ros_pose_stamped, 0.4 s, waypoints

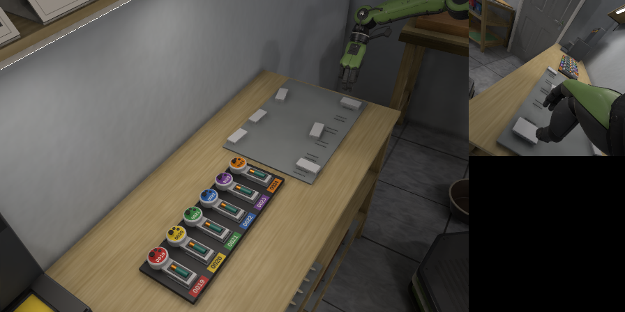R 490 -498 102, -1 6 -100, 61 79 4, 45, tips 15 17 124, 24 77 126, 6 77 126, -10 40 66. Base. Camera 948 656 918, -2 -72 -70, -100 7 -5
pose: {position: {x: 0.4902, y: -0.4982, z: 0.1020}, orientation: {x: -0.321, y: -0.947, z: -0.026, w: 0.012}}
gripper: {position: 0.0454}
thumb: {thumb_x: 0.0151, thumb_y: 0.0167, thumb_z: 0.1244}
index: {index_x: 0.0236, index_y: 0.0770, index_z: 0.1260}
middle: {middle_x: 0.0065, middle_y: 0.0772, middle_z: 0.1258}
ring: {ring_x: -0.0099, ring_y: 0.0403, ring_z: 0.0662}
base: {forward: 0.0000, left: 0.0000, turn_left: 0.000}

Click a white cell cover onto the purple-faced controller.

pose: {position: {x: 0.4809, y: -0.4985, z: 0.0620}, orientation: {x: -0.325, y: -0.945, z: -0.017, w: 0.013}}
gripper: {position: 0.0455}
thumb: {thumb_x: 0.0151, thumb_y: 0.0166, thumb_z: 0.1244}
ring: {ring_x: -0.0099, ring_y: 0.0404, ring_z: 0.0662}
